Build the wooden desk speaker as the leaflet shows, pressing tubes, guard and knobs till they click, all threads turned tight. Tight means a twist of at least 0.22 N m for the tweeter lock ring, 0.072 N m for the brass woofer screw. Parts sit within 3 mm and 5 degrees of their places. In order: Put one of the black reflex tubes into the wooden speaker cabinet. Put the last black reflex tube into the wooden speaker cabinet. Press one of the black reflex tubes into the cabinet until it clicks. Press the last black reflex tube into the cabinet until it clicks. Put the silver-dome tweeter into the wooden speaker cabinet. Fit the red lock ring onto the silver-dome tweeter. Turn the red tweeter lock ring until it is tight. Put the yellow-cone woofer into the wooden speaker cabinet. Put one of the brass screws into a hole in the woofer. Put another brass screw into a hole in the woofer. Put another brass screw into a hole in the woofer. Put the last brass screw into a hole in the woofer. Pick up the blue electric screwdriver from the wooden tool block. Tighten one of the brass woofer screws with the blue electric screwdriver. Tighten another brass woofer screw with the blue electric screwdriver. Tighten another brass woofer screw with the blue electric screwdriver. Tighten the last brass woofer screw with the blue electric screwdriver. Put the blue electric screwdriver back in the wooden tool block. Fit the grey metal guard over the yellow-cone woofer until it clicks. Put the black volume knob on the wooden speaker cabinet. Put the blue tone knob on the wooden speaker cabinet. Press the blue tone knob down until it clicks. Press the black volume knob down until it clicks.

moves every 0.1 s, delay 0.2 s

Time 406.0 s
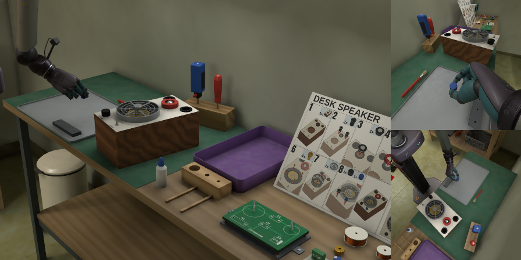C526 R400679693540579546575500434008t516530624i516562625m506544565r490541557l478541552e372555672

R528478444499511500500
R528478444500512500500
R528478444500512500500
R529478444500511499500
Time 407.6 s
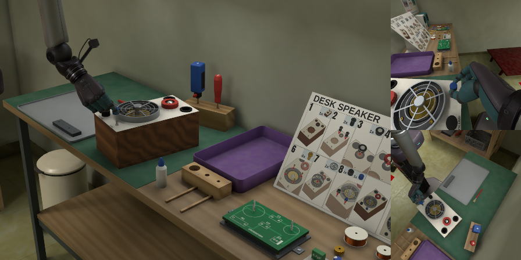C526 R439665620557580519533500405008t516530624i516562625m506544565r490541557l478541552e391538636

R499500499500500500500
hold
hold
hold
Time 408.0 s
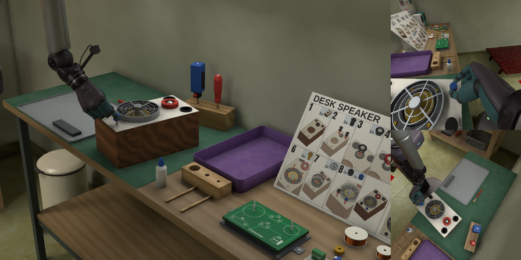C526 R439668620558579519531500405008t516530624i516562625m506544565r490541557l478541552e394542637

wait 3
R499500500
hold
hold
R498501500
R498502500
R498503500
R499503500
R499503500
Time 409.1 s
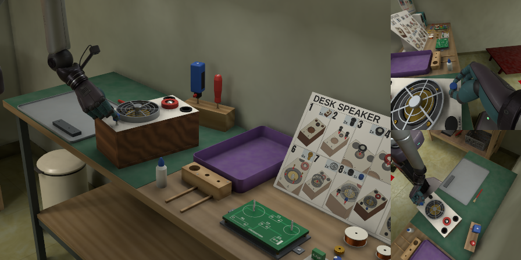C526 R439668620558579519531500405008t516530624i516562625m506544565r490541557l478541552e394542638

R499503499
R499505499
R499508499
hold
